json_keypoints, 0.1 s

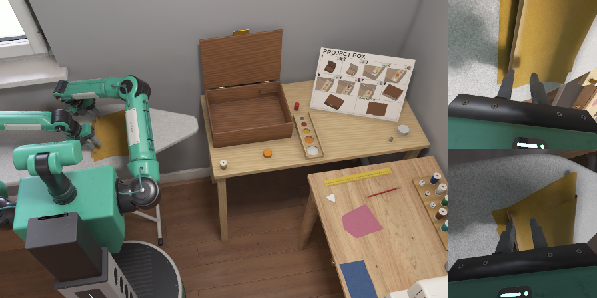R 615 -25 919, 0 -43 -90, -1 -90 43, 28. L 450 -23 922, 1 -42 -91, 1 -91 43, 28. Base. Camera -728 -446 2430, 57 -7 -82, -15 -99 -3
{"right": {"points": [615.1, 26.5, 1027.2, 615.4, -3.0, 908.4, 615.0, -46.5, 928.9]}, "left": {"points": [448.4, 27.7, 1030.7, 450.1, -45.1, 932.3, 449.7, -1.5, 911.8]}, "base": [0.0, 0.0, 0.000]}

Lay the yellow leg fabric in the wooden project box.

{"right": {"points": [615.2, 28.8, 1032.1, 615.5, -0.7, 913.4, 615.1, -44.2, 933.9]}, "left": {"points": [448.5, 30.1, 1035.3, 450.2, -42.8, 936.9, 449.8, 0.8, 916.5]}, "base": [0.0, -0.1, 0.000]}
